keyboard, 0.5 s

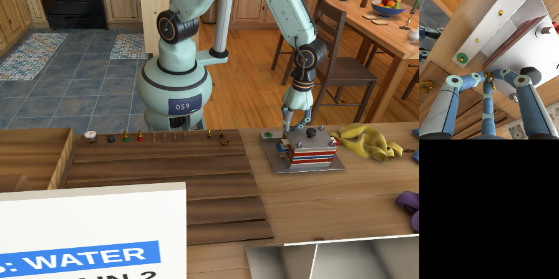R 296 567 779, 0 100 1, 38 1 -93, 14, tips 0 -15 146, 16 6 148, -12 3 147. Base. Camera 681, 3 63 77, 100 -5 0

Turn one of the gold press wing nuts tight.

> a3 r31 w1 q6 z23 thumb 0 -9 1 index 3 6 0 middle -17 11 0
